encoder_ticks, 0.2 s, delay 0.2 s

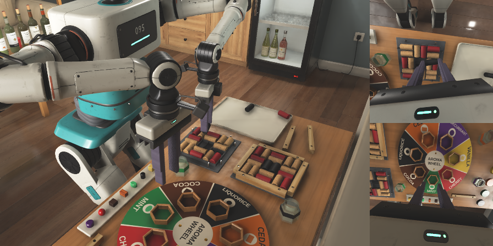R joints 120 64 -116 116 -78 86 -122, 400 -300 167, 0 0 -100, -17 -99 0, 40. L joints 101 24 -111 119 -88 71 -79, 344 68 69, 0 1 -100, -14 99 1, 44. Torso joints 292. Base. Camera 688 -773 668, -38 75 -55, 89 45 -1
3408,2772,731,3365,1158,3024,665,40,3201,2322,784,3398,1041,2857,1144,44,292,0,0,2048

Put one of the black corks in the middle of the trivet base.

3408,2773,731,3365,1158,3024,665,40,3171,2234,803,3323,1040,2854,1020,37,292,0,0,2048
